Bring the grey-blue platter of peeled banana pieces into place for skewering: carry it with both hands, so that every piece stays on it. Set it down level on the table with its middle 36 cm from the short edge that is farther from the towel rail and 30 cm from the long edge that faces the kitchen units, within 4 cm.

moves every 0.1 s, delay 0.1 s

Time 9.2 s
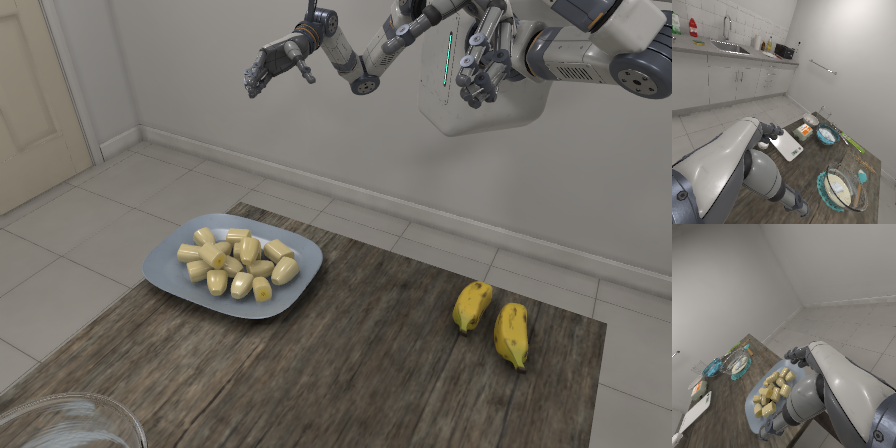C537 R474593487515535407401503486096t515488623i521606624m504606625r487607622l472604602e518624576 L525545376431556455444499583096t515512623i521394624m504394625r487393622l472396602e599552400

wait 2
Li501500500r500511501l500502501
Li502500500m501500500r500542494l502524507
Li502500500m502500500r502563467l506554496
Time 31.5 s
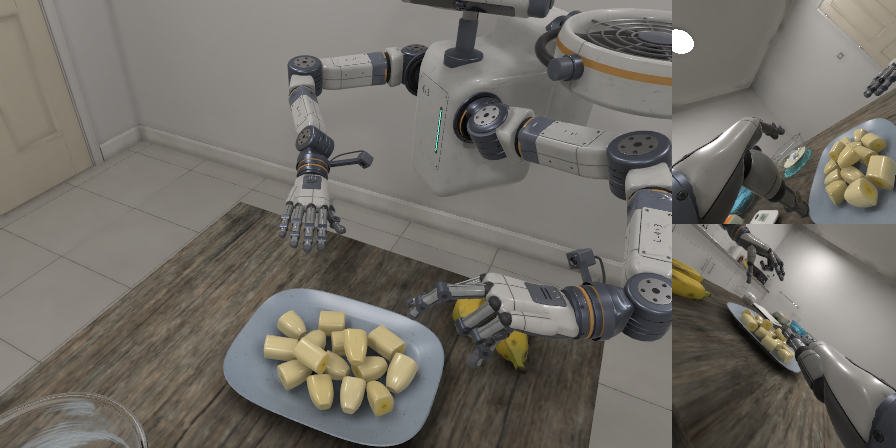C537 R494653427498588453501453412029t557603574i526640601m505654602r482644597l460623585e482610537 L534618348427568494568573492096t515513623i524394624m507394625r490460566l479461559e611594405

R507512510m500500499e499497504
Rm499500500e500498500
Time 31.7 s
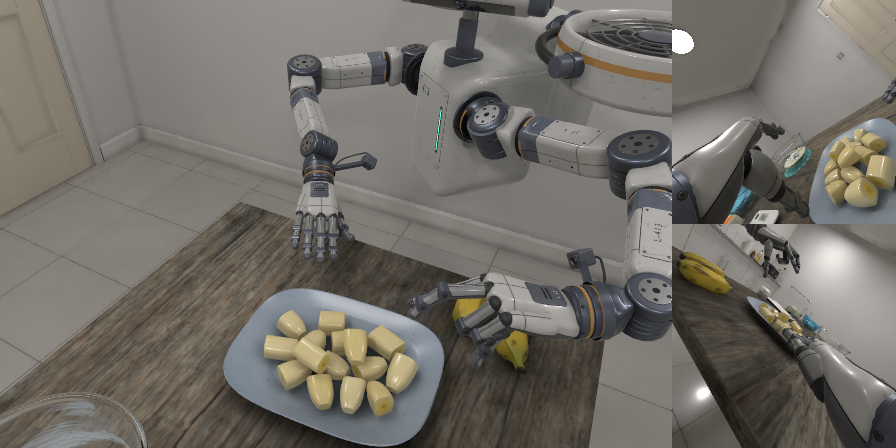C537 R496657431500591458502458409028t556603575i526640601m505653602r482644597l460623585e482610537 L534618348427568493568573492096t515513623i524394624m507394625r490460566l479461559e611594405

Rm500500501
hold
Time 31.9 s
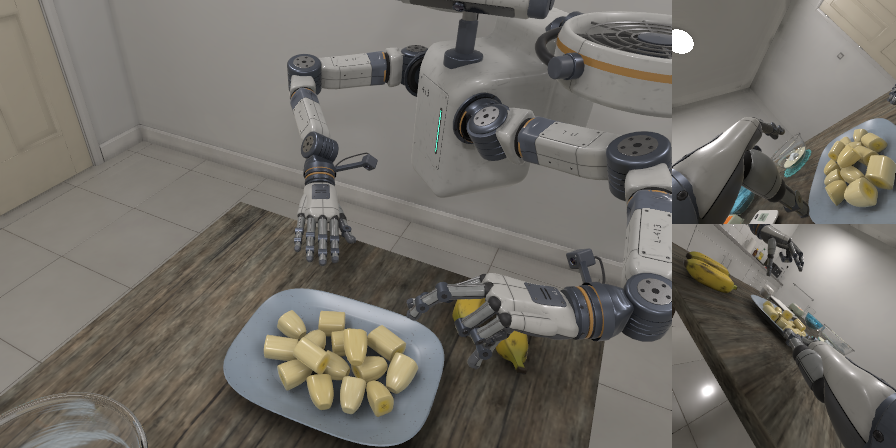C537 R497658431501591459502459409028t555604575i526640601m504654601r482644597l460623585e482610537 L534618347427568494568573492096t515513623i524394624m507394625r490460566l479461559e611594405

hold
R501509497
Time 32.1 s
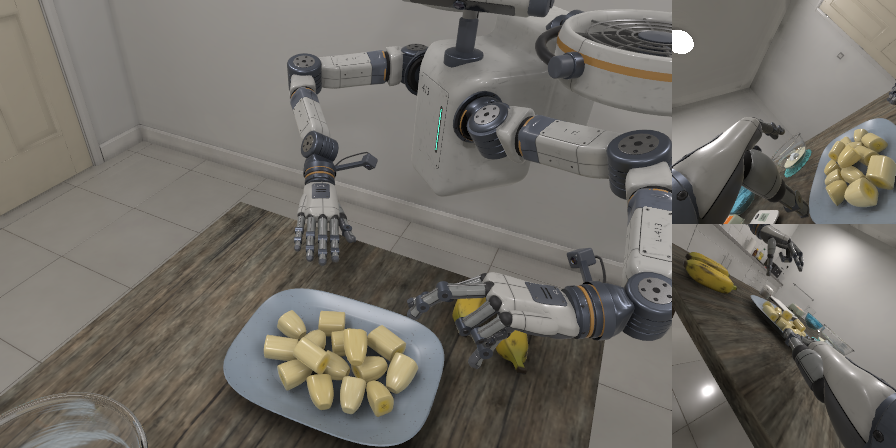C537 R497658431501591459502459409028t555604575i526640601m504654602r482644597l460623585e482610537 L534618348427568493568573492096t515513623i524394624m507394625r490460566l479461559e611594405

R501522493m500500499
R501525490
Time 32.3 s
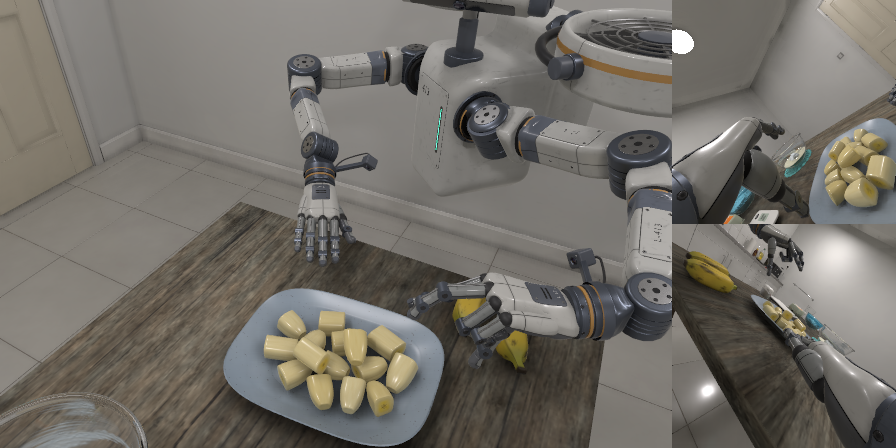C537 R497661430501591459502459409028t555604575i526640601m504654602r482644597l460623585e482614536 L534618348427568493568573492096t515513623i524394624m507394625r490460566l479461559e611594405

R502519488m500500499
R502510484
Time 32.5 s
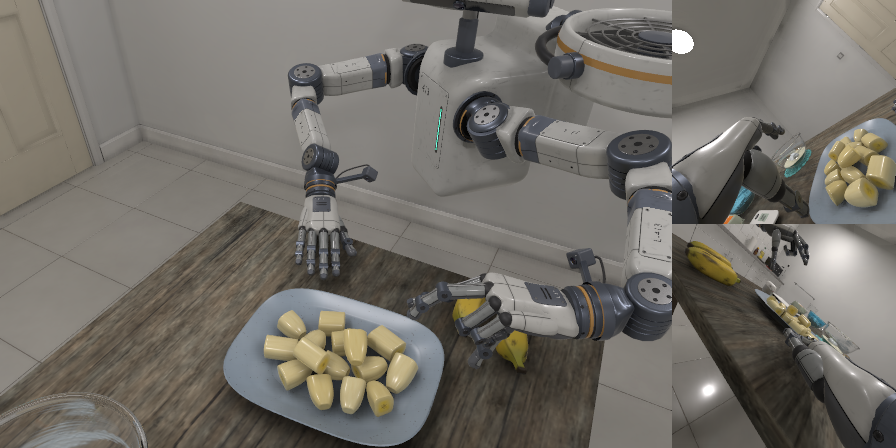C537 R497666428501591459502459409028t555604575i526640601m504653602r482644597l460623585e483617533 L534618348427568494568573492096t515513623i524394624m507394625r490460566l479461559e611594405

R503504480
R503500478
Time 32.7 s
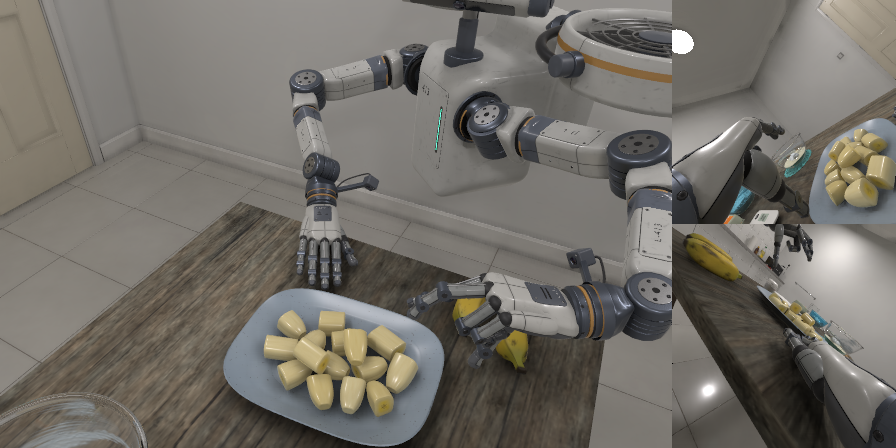C537 R498668424501591459502459409028t555604575i526640601m504653601r482644597l460623585e485617529 L534618348427568493568573492096t515513623i524394624m507394625r490460566l479461559e611594405

R503499478
R502498480m500502498e508501480
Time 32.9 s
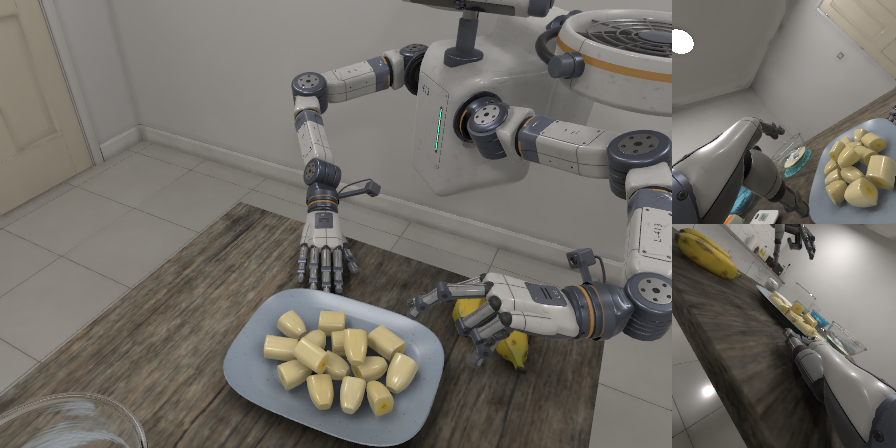C537 R498669419501592460502460408026t555604575i526640601m504650605r482644598l460623585e486617524 L534618348427568493568573492096t515513623i524394624m507394625r490460566l479461559e611594405

R503497483m500504496e507502484
R503497489m501505495e504501492
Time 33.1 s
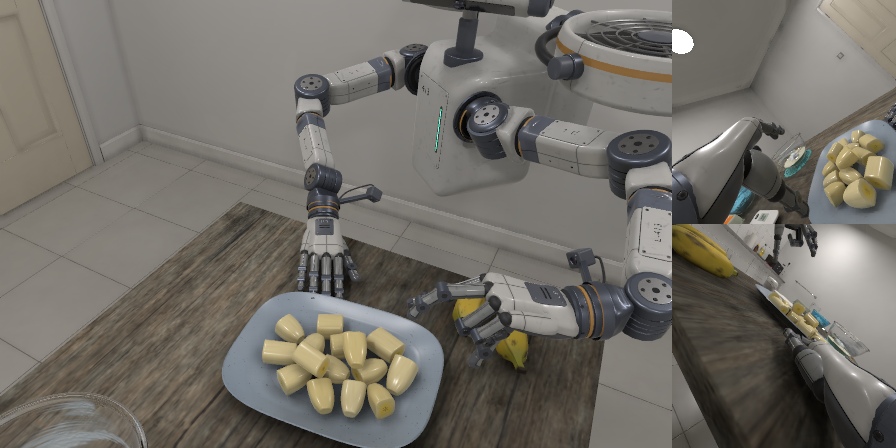C537 R499669415501592460502460408026t555604575i526640601m504649606r482643599l460623585e488617520 L534618347427568493568573492096t515513623i524394624m507394625r490460566l479461559e611594405

Rm501506494r500502499e502503496
Rm501507493
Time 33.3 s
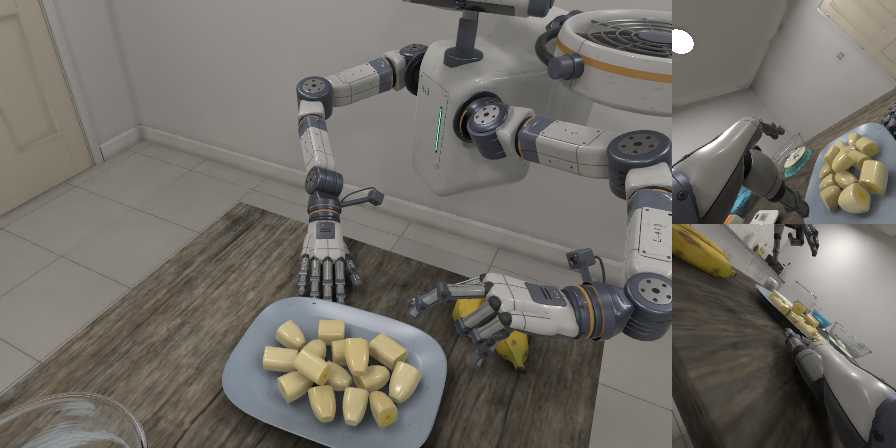C537 R499669414501592460502460408026t555604575i526640601m504649606r482643599l460623585e489617519 L534619348427568494568573492096t515513623i524394624m507394625r490460566l479461559e611594405

Rr500502498
Rm501505495
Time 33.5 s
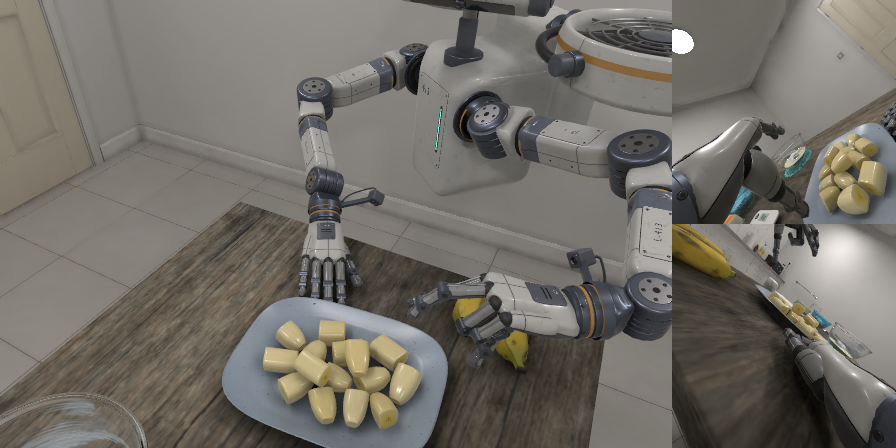C537 R499668414501592460502460408027t555604575i526640601m504651606r482645598l460623585e489617519 L534618347427568493568573492096t515513623i524394624m507394625r490460566l479461559e611594405

R500498496m501505493
R501498491m501506492r500500499e504502492
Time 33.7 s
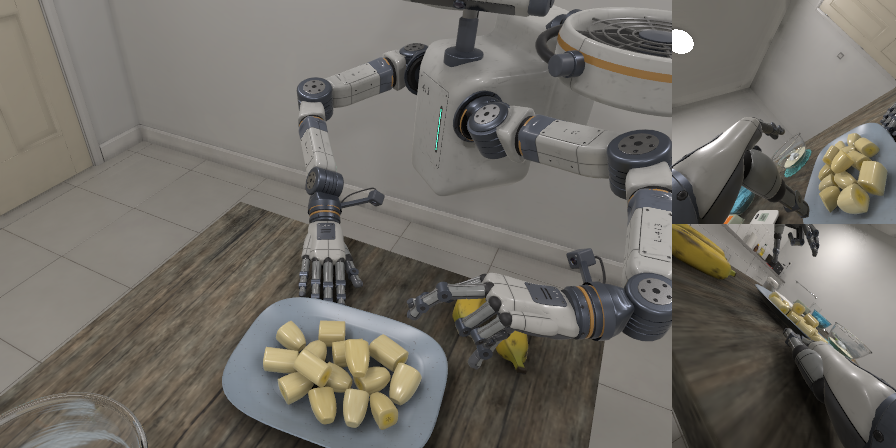C537 R499668413501592460502460408026t555604575i526640601m504649607r483643600l460623585e489617519 L534618347427568493568573492096t515513623i524394624m507394625r490460566l479461559e611594405

R502499486m501507492r500502497e507505488
R502499483m501509490e509506486
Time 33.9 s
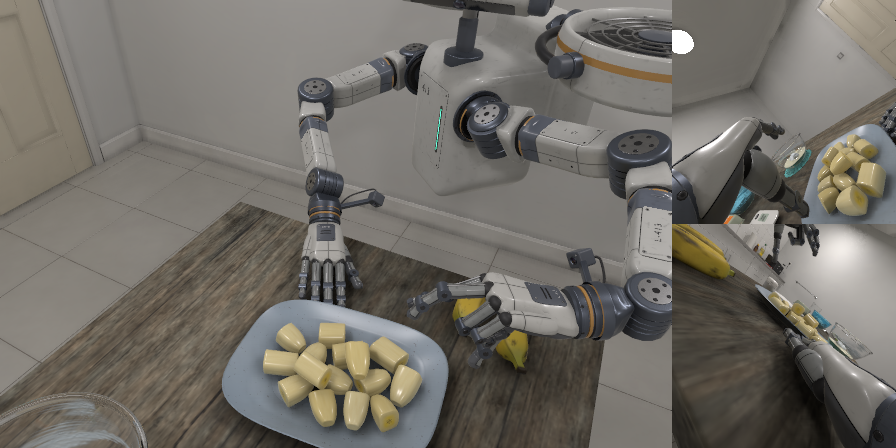C537 R500669411501592460502460408026t555604575i526640601m504649607r483642601l460623585e490618516 L534618348427568494568573492096t515513623i524394624m507394625r490460566l479461559e611594405

R502498482m501509489e510505486
R502498482m501509488e511507485
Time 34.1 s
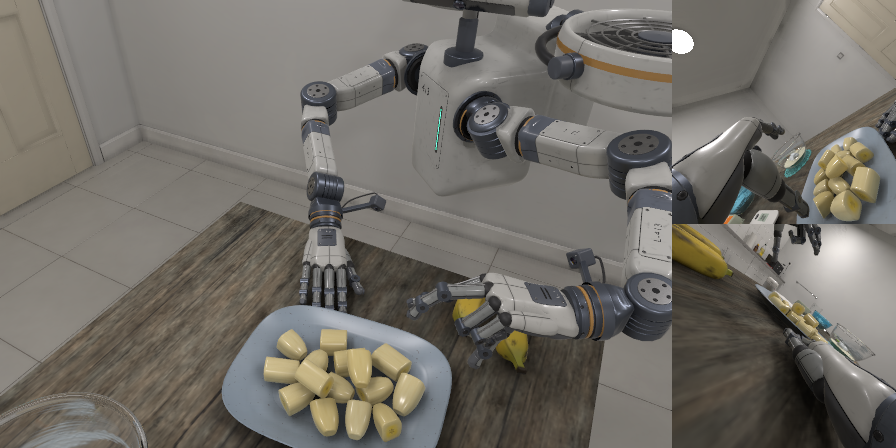C537 R500668407501592460502460408027t555604575i526640601m504651605r483642601l460623585e493619513 L534618348427568494568573492096t515513623i524394624m507394625r490460566l479461559e611594405

R502498483m501508490e512510485
R502499486m501509489e510507490
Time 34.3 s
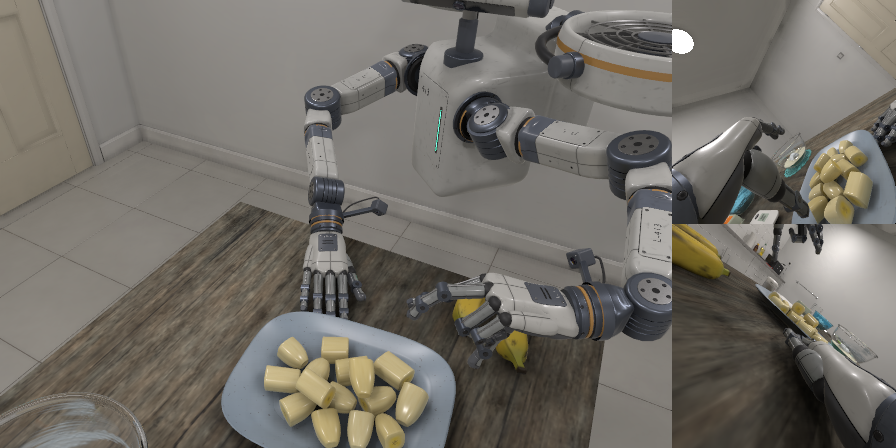C537 R501668403501592460502460408027t555604575i526640601m505652603r483642601l460623585e495621509 L534618348427568494568573492096t515513623i524394624m507394625r490460566l479461559e611594405

R501499496e503507499
R499499508m501507489e495510510
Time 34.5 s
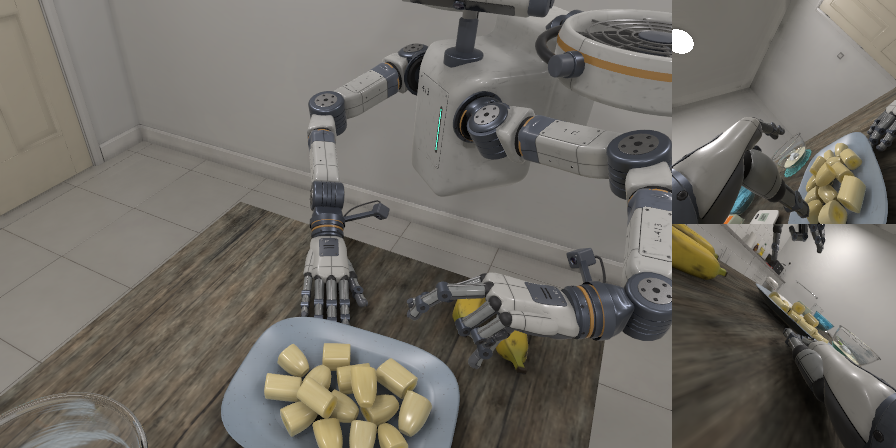C537 R501669401501592460502460408028t555604575i526640601m505654602r483642601l460623585e496622508 L534619347427568494568573492096t515513623i524394624m507394625r490460566l479461559e611594405

R496498519m500506491e489515522
R496498525m500505493e487516528
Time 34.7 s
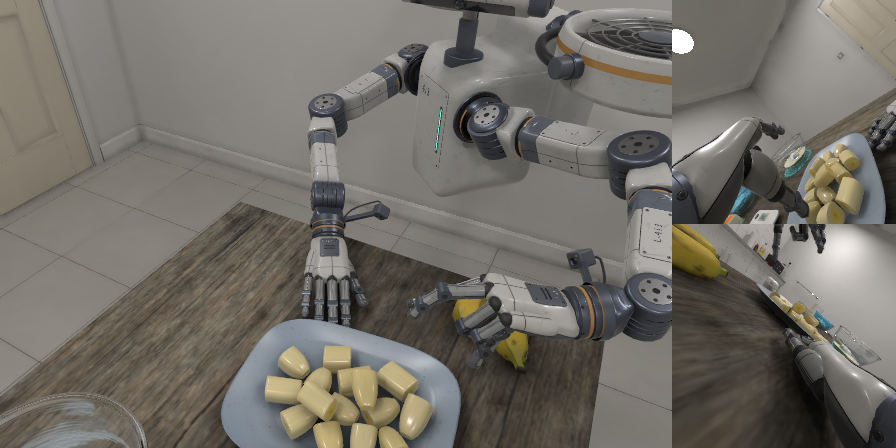C537 R501668404501592460502460408029t555604575i526640601m505655601r483642601l460623585e494625513 L534618347427568494568573492096t515513623i524394624m507394625r490460566l479461559e611594405

R495494528m499503495e485508530
R495489528m499498502e485500527
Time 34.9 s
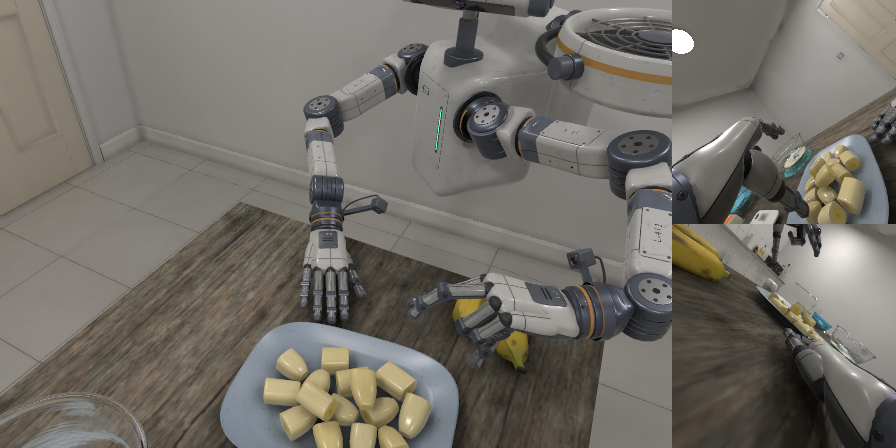C537 R500667408501591459502459409030t555604575i526640601m505657597r483642601l460623585e493627516 L534618348427568494568573492096t515513623i524394624m507394625r490460566l479461559e611594405

R497478523m499496505
R498469519m500498503
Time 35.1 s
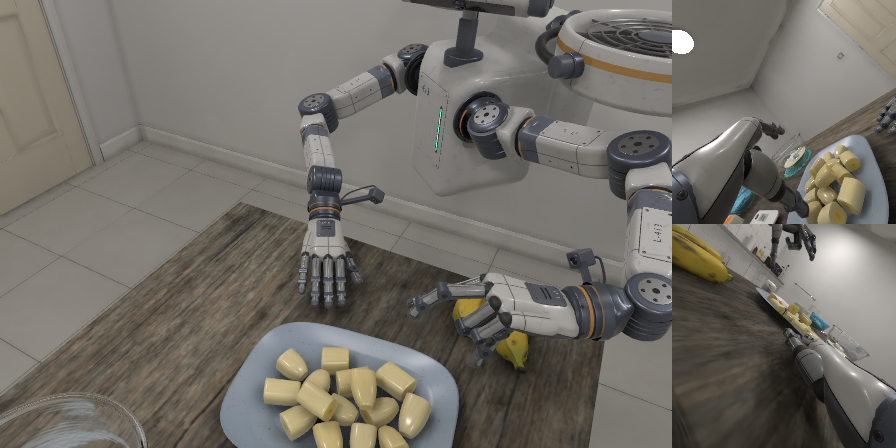C537 R499664415501591459502459409029t555604575i526640601m505654601r483642601l460623585e488626525 L534619348427568494568573492096t515513623i524394624m507394625r490460566l479461559e611594405

R499467513m500499500
R499470509
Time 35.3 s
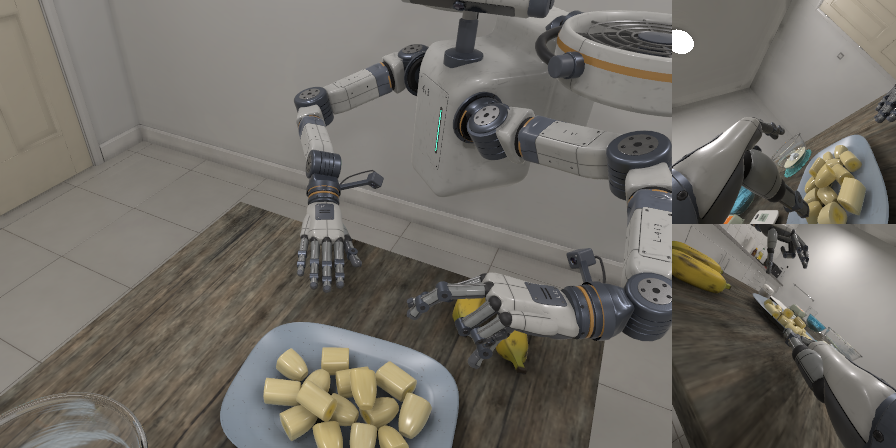C537 R499656419501591459502459409028t555604575i526640601m504652604r483642601l460623585e486622527 L534618348427568494568573492096t515513623i524394624m507394625r490460566l479461559e611594405

R499480505
R500492502m500499500
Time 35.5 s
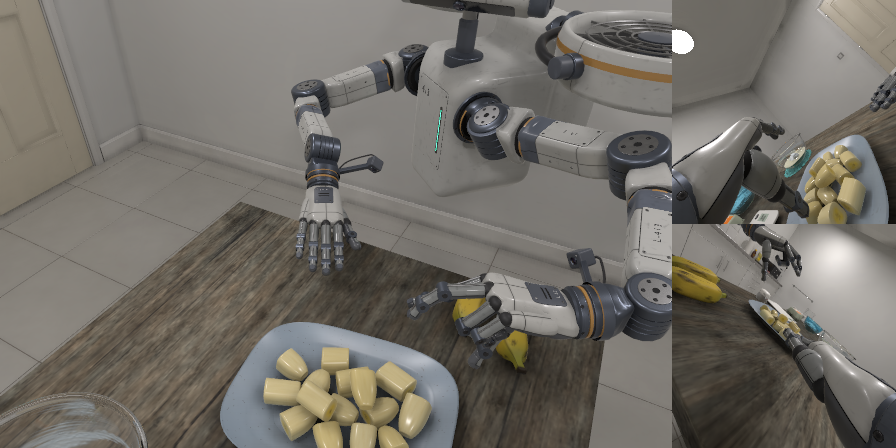C537 R498650420501591459502459409026t555604575i526640601m504650606r483642601l460623585e485619528 L534618348427568494568573492096t515513623i524394624m507394625r490460566l479461559e611594405

Rm500504495
hold
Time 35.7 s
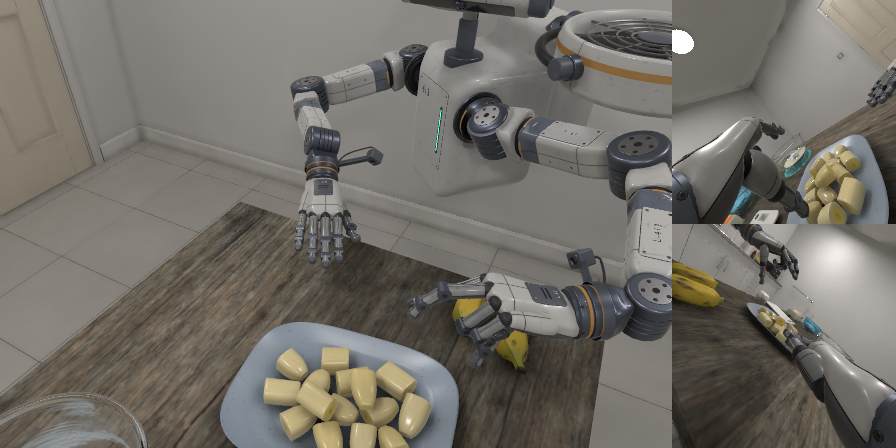C537 R498649421501591459502459409025t555604575i526640601m504648608r483642601l460623585e485619528 L534618348427568494568573492096t515513623i524394624m507394625r490460566l479461559e611594405

Rm500505494
hold
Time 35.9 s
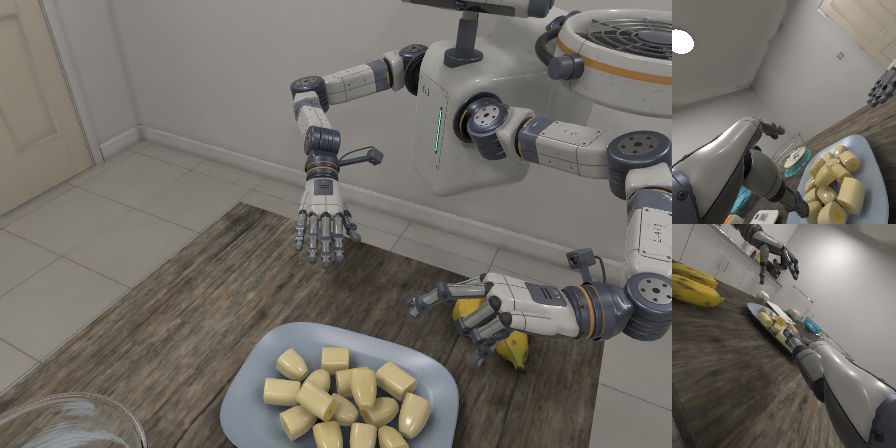C537 R498649421501591459502459409026t555604575i526640601m504650606r483642601l460623585e485619528 L534618348427568494568573492096t515513623i524394624m507394625r490460566l479461559e611594405

hold
Rm500499500
Rm500503496
hold
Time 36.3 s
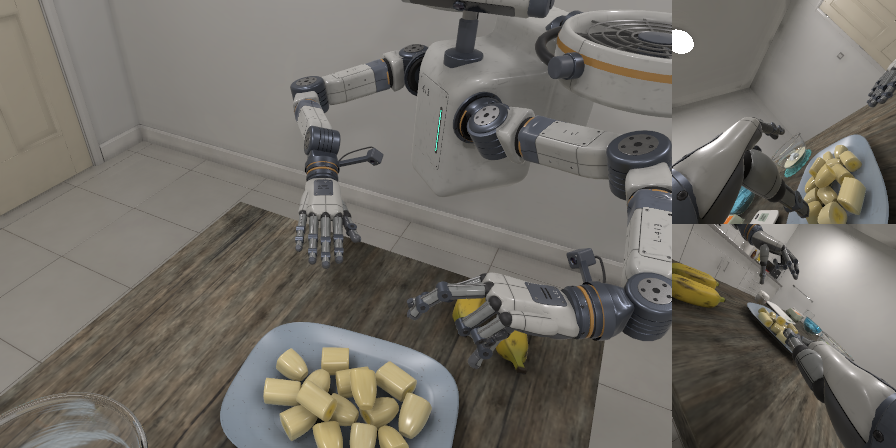C537 R498649421501591459502459409026t555604575i526641601m505649608r483642601l460623585e485619528 L534618348427568494568573492096t515513623i524394624m507394625r490460566l479461559e611594405

hold
hold
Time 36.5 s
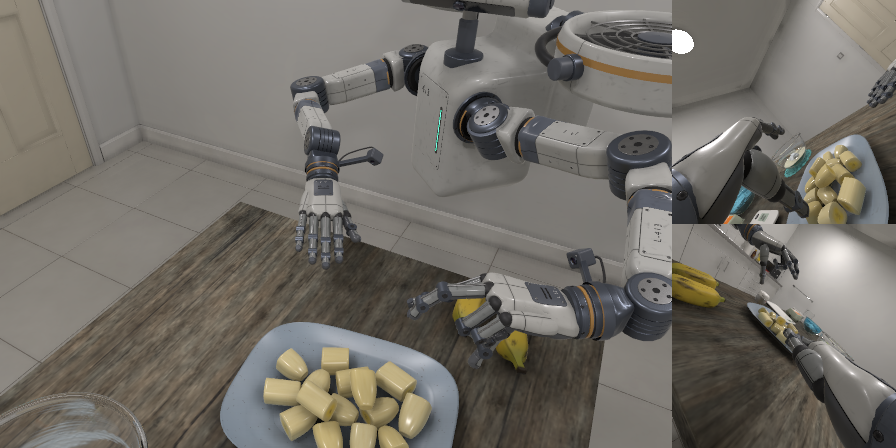C537 R498649421501591459502459409026t555604575i526641601m504650606r483642601l460623585e485619528 L534618348427568494568573492096t515513623i524394624m507394625r490460566l479461559e611594405

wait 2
Rm500499500
Rm500503496
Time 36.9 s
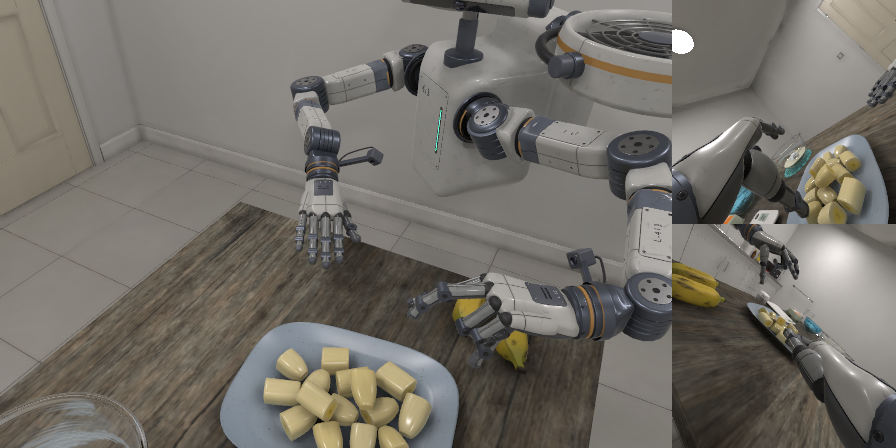C537 R498649421501591459502459409026t555604575i526641601m504649607r483642601l460623585e485619528 L534618348427568494568573492096t515513623i524394624m507394625r490460566l479461559e611594405

Rm500504495
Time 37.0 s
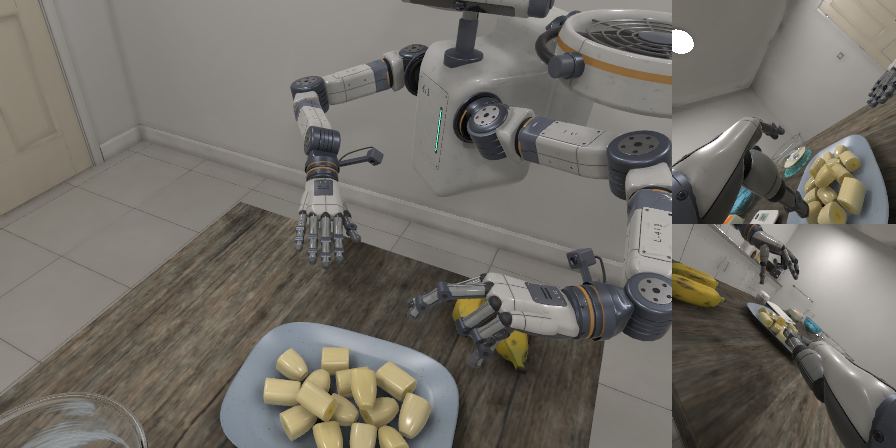C537 R498649421501591459502459409025t555604575i526641601m505648608r483642601l460623585e485619528 L534618348427568494568573492096t515513623i524394624m507394625r490460566l479461559e611594405

done
